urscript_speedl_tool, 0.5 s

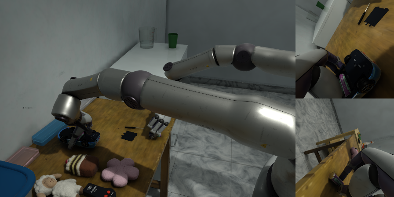R 14 593 807, -57 82 -7, -8 -14 -99, 0, tips 17 39 136, 23 63 138, 5 36 95, -11 28 80. L -275 591 782, -34 93 12, -32 0 -95, 79, tips 17 8 137, 26 -89 138, 6 -86 138, -15 -86 134. Camera 612, 0 47 88, 100 0 0

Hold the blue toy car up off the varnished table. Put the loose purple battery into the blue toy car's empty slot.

speedl(in_tool([0.000, 0.000, 0.000, 0.00, 0.00, 0.00]), a=5) # right
rq_move(255) # right
set_thumb([0.000, 0.000, 0.000]) # right
set_index([0.000, 0.000, 0.000]) # right
set_middle([0.000, -0.002, -0.006]) # right
set_ring([0.000, -0.001, -0.012]) # right
speedl(in_tool([0.000, 0.000, 0.000, 0.00, 0.00, 0.00]), a=5) # left
rq_move(77) # left
set_thumb([0.000, 0.000, 0.000]) # left
set_index([-0.001, 0.010, 0.000]) # left
set_middle([0.000, -0.001, -0.001]) # left
set_ring([0.000, -0.004, 0.000]) # left
